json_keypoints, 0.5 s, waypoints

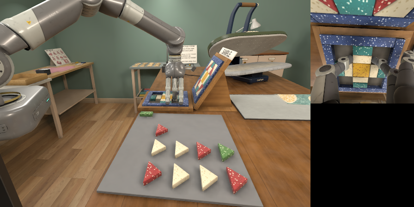R 716 210 39, 0 0 -100, -42 -91 0, 52, tips 0 -39 176, 30 117 163, 0 37 178, -30 120 162. Base. Camera 365 -609 340, 26 89 -36, 95 -30 -4
{"arm": {"points": [715.1, 210.0, 158.7, 730.9, 243.0, 38.9, 700.4, 177.5, 38.6], "thumb": [0.0, -38.9, 176.2], "index": [30.3, 117.4, 163.3], "middle": [0.0, 36.6, 178.3], "ring": [-30.3, 119.6, 161.6]}, "base": [0.0, 0.0, 0.000]}

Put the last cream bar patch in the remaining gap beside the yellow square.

{"arm": {"points": [715.2, 210.0, 158.8, 732.2, 245.6, 38.9, 699.3, 175.0, 38.6], "thumb": [0.0, -42.6, 176.2], "index": [30.3, 118.4, 162.8], "middle": [0.0, 39.9, 178.4], "ring": [-30.3, 118.8, 162.4]}, "base": [0.2, 0.0, 0.000]}
